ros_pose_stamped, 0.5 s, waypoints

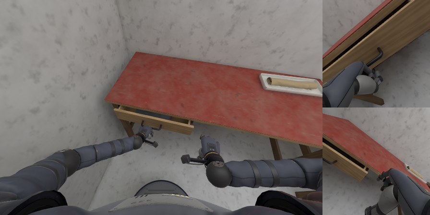R 327 -185 893, 18 1 -98, 95 -25 17, 55, tips 15 -1 125, 15 94 126, 6 44 74, -10 40 66, -22 39 59. L 488 81 663, 10 -7 -99, -96 25 -12, 0, tips 35 -65 102, 21 -42 64, 6 -40 64, -10 -38 59, -22 -38 55. Base. Head 0 54. Camera 121 1 1505, 58 0 -81, 0 -100 0
right_pose: {position: {x: 0.3266, y: -0.1848, z: 0.8927}, orientation: {x: 0.788, y: 0.609, z: 0.074, w: 0.053}}
right_gripper: {position: 0.0548}
right_thumb: {thumb_x: 0.0147, thumb_y: -0.0009, thumb_z: 0.1246}
right_index: {index_x: 0.0147, index_y: 0.0939, index_z: 0.1256}
right_middle: {middle_x: 0.0064, middle_y: 0.0440, middle_z: 0.0743}
right_ring: {ring_x: -0.0099, ring_y: 0.0401, ring_z: 0.0659}
right_little: {little_x: -0.0216, little_y: 0.0389, little_z: 0.0593}
left_pose: {position: {x: 0.4881, y: 0.0813, z: 0.6633}, orientation: {x: -0.611, y: 0.789, z: -0.061, w: 0.019}}
left_gripper: {position: 0.0000}
left_thumb: {thumb_x: 0.0347, thumb_y: -0.0649, thumb_z: 0.1021}
left_index: {index_x: 0.0207, index_y: -0.0415, index_z: 0.0640}
left_middle: {middle_x: 0.0061, middle_y: -0.0399, middle_z: 0.0640}
left_ring: {ring_x: -0.0101, ring_y: -0.0379, ring_z: 0.0585}
left_little: {little_x: -0.0219, little_y: -0.0378, little_z: 0.0548}
base: {forward: 0.0000, left: 0.0000, turn_left: 0.000}
head: {pan: 0.001, tilt: 0.948}

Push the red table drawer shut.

right_pose: {position: {x: 0.3278, y: -0.1852, z: 0.8921}, orientation: {x: 0.788, y: 0.609, z: 0.074, w: 0.052}}
right_thumb: {thumb_x: 0.0148, thumb_y: -0.0012, thumb_z: 0.1245}
right_index: {index_x: 0.0148, index_y: 0.0941, index_z: 0.1256}
right_middle: {middle_x: 0.0063, middle_y: 0.0436, middle_z: 0.0736}
right_ring: {ring_x: -0.0099, ring_y: 0.0401, ring_z: 0.0657}
right_little: {little_x: -0.0212, little_y: 0.0388, little_z: 0.0585}
left_pose: {position: {x: 0.5051, y: 0.0774, z: 0.6650}, orientation: {x: -0.609, y: 0.791, z: -0.054, w: 0.015}}
left_thumb: {thumb_x: 0.0343, thumb_y: -0.0653, thumb_z: 0.1020}
left_index: {index_x: 0.0208, index_y: -0.0415, index_z: 0.0639}
left_middle: {middle_x: 0.0059, middle_y: -0.0414, middle_z: 0.0667}
left_ring: {ring_x: -0.0103, ring_y: -0.0381, ring_z: 0.0584}
left_little: {little_x: -0.0216, little_y: -0.0379, little_z: 0.0548}
base: {forward: -0.0002, left: 0.0000, turn_left: 0.001}
head: {pan: -0.001, tilt: 0.948}
